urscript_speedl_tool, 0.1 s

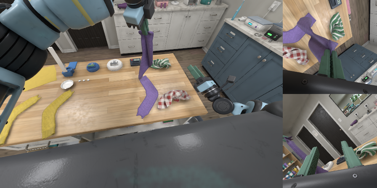R 253 328 385, -44 -23 87, 72 49 50, 50. L 16 181 441, 24 86 44, 42 -50 75, 3. Base. Head -10 55. Camera 1380, 0 82 57, 100 0 0

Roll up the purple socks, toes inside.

speedl(in_tool([0.000, 0.000, 0.000, 0.00, 0.00, 0.00]), a=5) # right
rq_move(139) # right
speedl(in_tool([-0.006, 0.027, 0.027, -0.09, -0.04, -0.25]), a=5) # left
rq_move(252) # left
set_base([0.000, 0.000, 0.00])
set_head([0.00, 0.00])
